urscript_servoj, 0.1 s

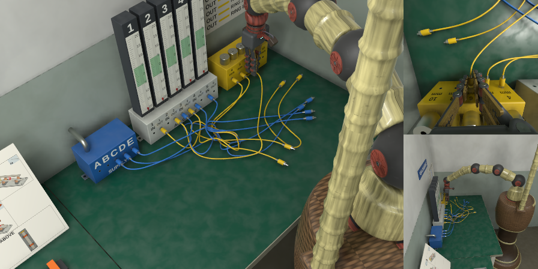R joints 5 70 14 40 1 54 -29, 843 -67 59, 3 1 -100, -40 92 0, 12. Torso joints 330. Base. Camera -371 520 1186, 64 -19 -74, -35 -93 -6
servoj([0.0872, 1.2189, 0.2479, 0.7038, 0.0197, 0.9346, -0.5109])
rq_move(232)
set_torso([0.330])
set_base([0.000, 0.000, 0.0000])

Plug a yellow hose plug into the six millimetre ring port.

servoj([0.0822, 1.2436, 0.2287, 0.6734, 0.0272, 0.9402, -0.5119])
rq_move(255)
